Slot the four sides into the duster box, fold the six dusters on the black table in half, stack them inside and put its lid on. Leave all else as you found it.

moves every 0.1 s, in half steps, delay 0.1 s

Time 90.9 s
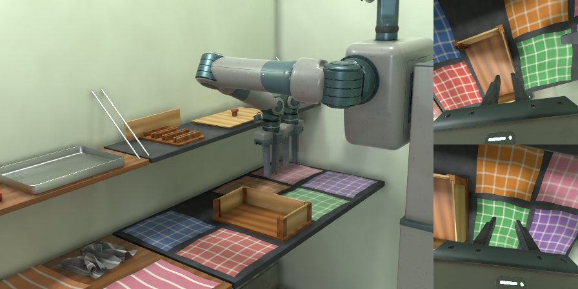C516 R571666761500600500564500577055e651577783 L544655711498600502579501561030e496546651

L462378456501536504500
L458382457499538504500e473418435
L451390461499538504500e476424434
L443398465500540506500e478432431
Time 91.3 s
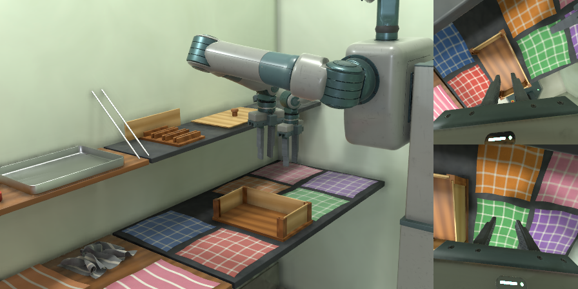C516 R571666762500600500564500577055e651577783 L538636704496600504589502545030e491532641

L434406470500542506500e477442429
L429412473500544506500
L425418476498546509500
L422422479500548508500
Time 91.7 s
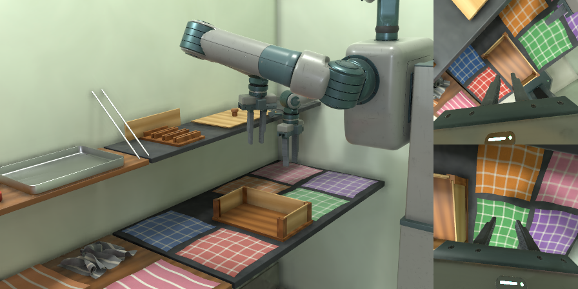C516 R571666762500600500564500577055e651577783 L528621700494600505597505523030e487523629

L420422478498548509500
L420422480500548508500
L420422478500546508500
L420424480500546508500
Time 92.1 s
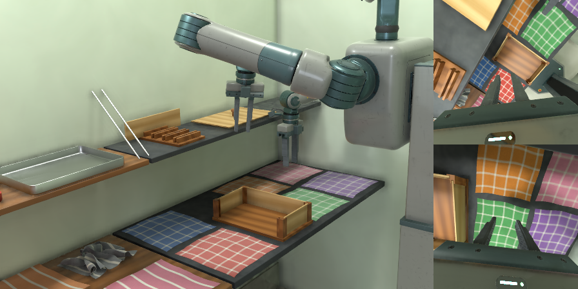C516 R571666762500600500564500577055e651577783 L516609697491599507600509497030e484519618

L417426483501544510500e492476440
L414430489501544510500
L410436497500540508500
L406442504500538508500
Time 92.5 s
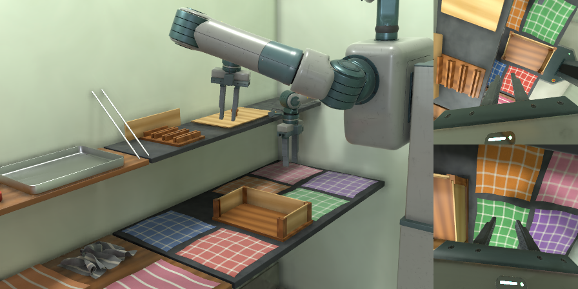C516 R571666761500600500564500577055e651577783 L503598695488599510596514474030e483516608

L400452514500534508500
L394460522500530508500
L388468531500526508500e497512513
L384474539500522506500e501514527
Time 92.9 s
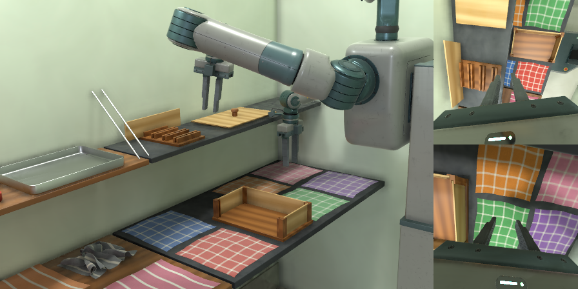C516 R571666761500600500564500577055e651577783 L485590698487598512588517455030e482517606

L380478548500520506500e502518541
L377482553500518506500e505522552
L376484555500516508500e506528563
L374488556500516508500e512526569
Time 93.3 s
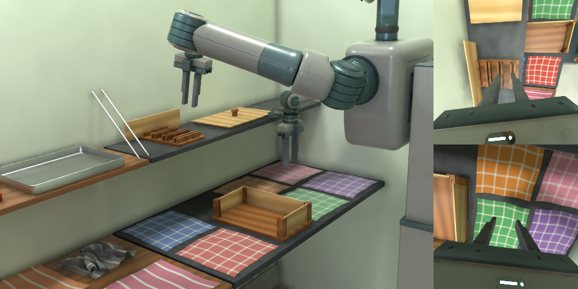C516 R571666761500600500564500577055e651577783 L468588705486598512583518447030e482520612

L376490555502516508500
L382498554502514508500
L401520549502510508500
L424544541502506506500
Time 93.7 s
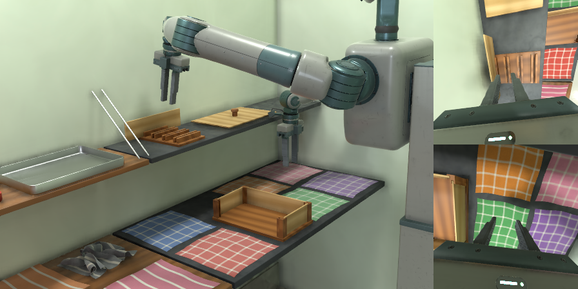C516 R571666761500600500564500577055e651577783 L449587713484598513578521440030e484525623

L450554530
L470550520
L484534510
hold
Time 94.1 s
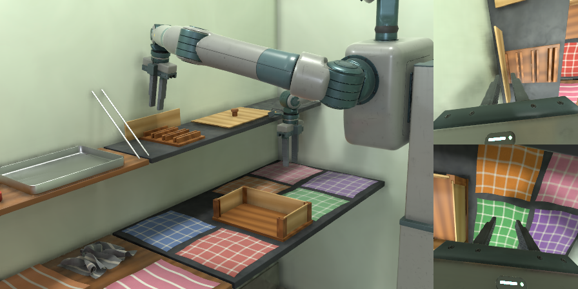C516 R571666762500600500564500577055e651577783 L441594718483598514576522439030e485531630

hold
hold
hold
L501502498
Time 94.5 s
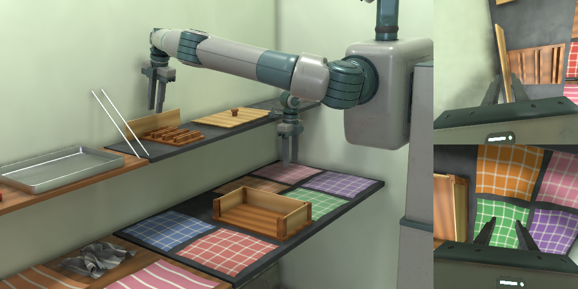C516 R571666762500600500564500577055e651577783 L440596719483597514576522439030e485532630

L499506498
L499510498
L499510498
L500512500
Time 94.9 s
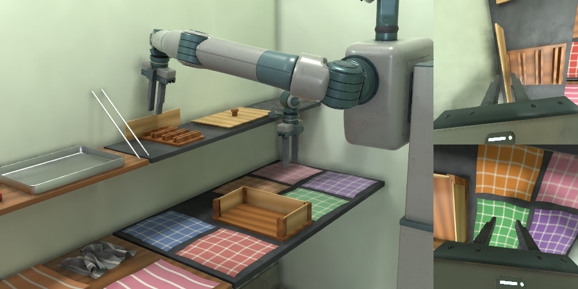C516 R571666762500600500564500577055e651577783 L440597719483597514576522439030e485533630

L500512500
L499514498
L499514498
L499514498e505508511
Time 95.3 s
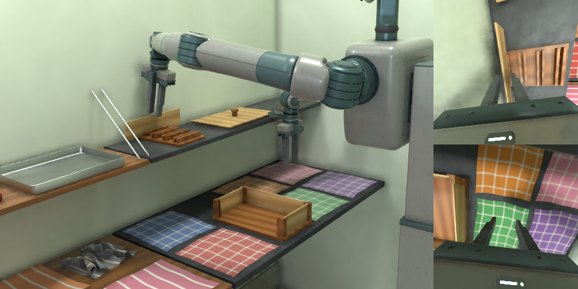C516 R571666762500600500564500577055e651577783 L440599720483597514576522439030e485534631

L499512498
L499512498
L499512498
L499514498
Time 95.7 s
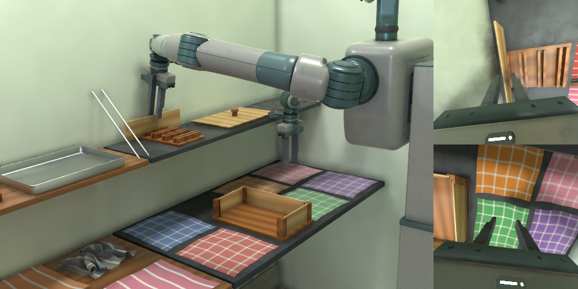C516 R571666762500600500564500577055e651577783 L439602720483597514576523439030e485534631

L499514498
L499512498
L499512498
L499512498
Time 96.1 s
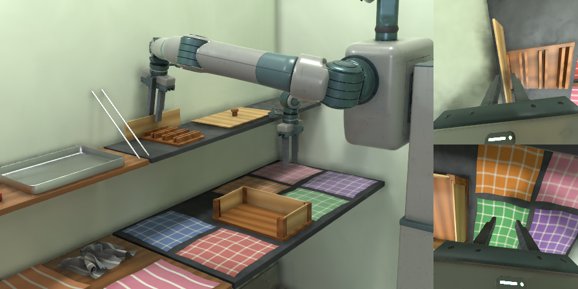C516 R571666762500600500564500577055e651577783 L439604720483597514576522439030e485536631

L500512500
L500510500
hold
hold
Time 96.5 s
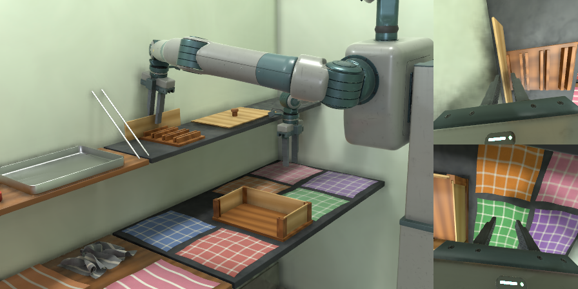C516 R571666762500600500564500577055e651577783 L439606720483597514576522439030e485537632

hold
L501498496
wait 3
L501498498500502500497
hold
L501498498500500500497
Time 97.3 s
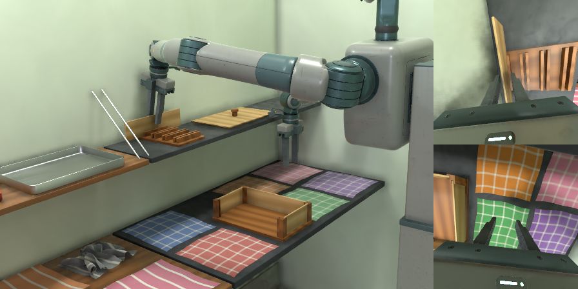C516 R571666762500600500564500577055e651577783 L438606720483597514576522439027e485537632

hold
L503498495500500500497
hold
L501498496500500500497
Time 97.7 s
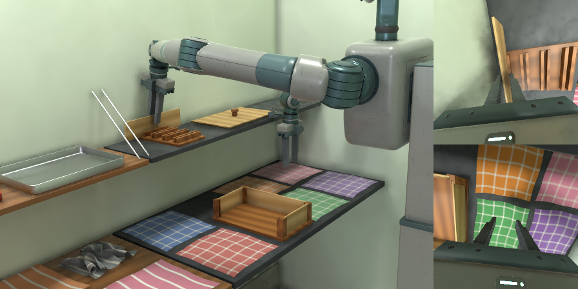C516 R571666762500600500564500577055e651577783 L438606720483597514576522439021e485537632

hold
L501498498500500500497
hold
L503498497501500502497
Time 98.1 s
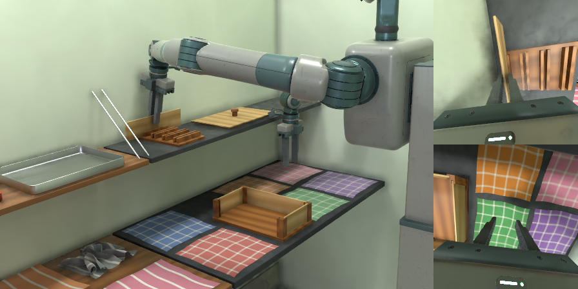C516 R571666762500600500564500577055e651577783 L438606720483598514576522438015e485537632

hold
L501498496500500500497
L501498496500500500500
L501498496500500500497
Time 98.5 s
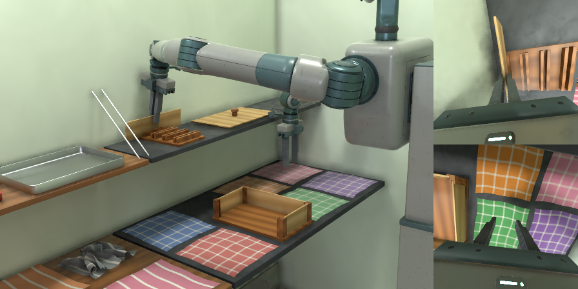C516 R571666761500600500564500577055e651577783 L439606720482597514576522438009e485537632

hold
hold
hold
L503498497500500500500
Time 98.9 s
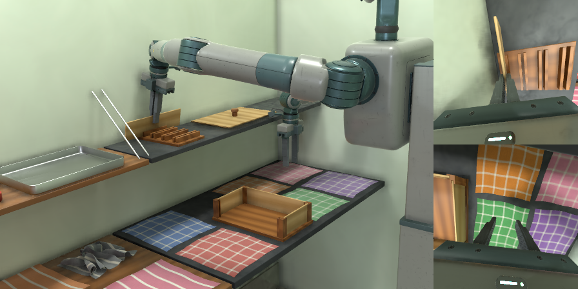C516 R571666762500600500564500577055e651577783 L439606720483598513576522438006e485537632

L507498494499500496500
L510498491497500495500
L513498488494500491500
L515498486494500491500
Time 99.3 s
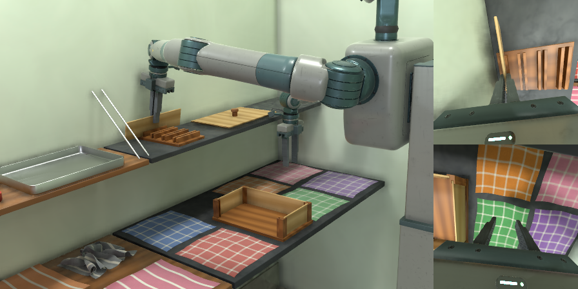C516 R571666762500600500564500577055e651577783 L439606720485598512576519438006e486537634

L515498486493500489500
L515498486493500489500
L515496486493500489500
L513496486494500491500
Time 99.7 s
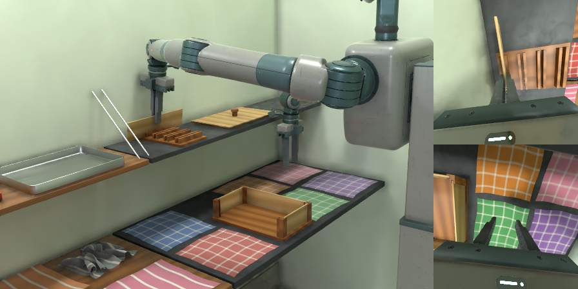C516 R571666762500600500564500577055e651577783 L441606718491599508577512437005e487538636

hold
hold
hold
hold
L503498495
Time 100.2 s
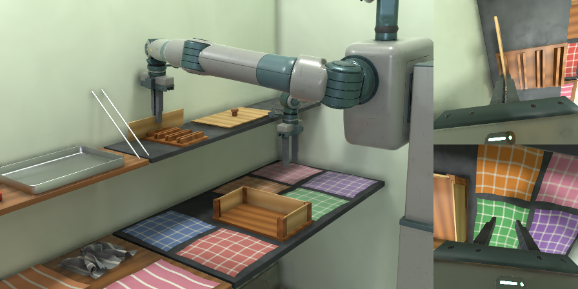C516 R571666762500600500564500577055e651577783 L442606717493600506577509437005e487538637

hold
hold
L503498495500500500490
hold
hold
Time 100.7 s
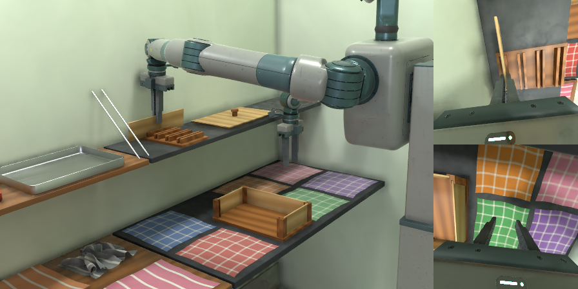C516 R571666762500600500564500577055e651577783 L442606717493600506577509437005e487539637

hold
hold
L503498495
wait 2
L503490495
L503480495
L503472495
L503468495
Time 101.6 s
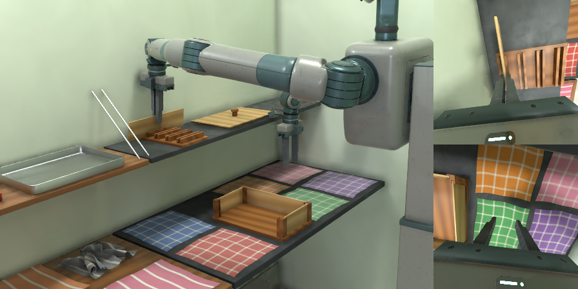C516 R571666762500600500564500577055e651577783 L442605717493600506577509437005e488538637

L505468495
L503470495
L503478495
hold
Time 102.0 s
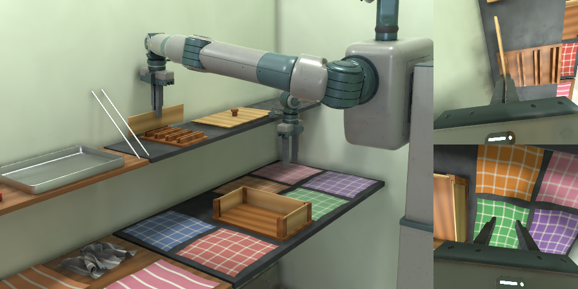C516 R571666762500600500564500577055e651577783 L442600717493600506577509437005e488536638

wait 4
L503498495
hold
hold
L503498495
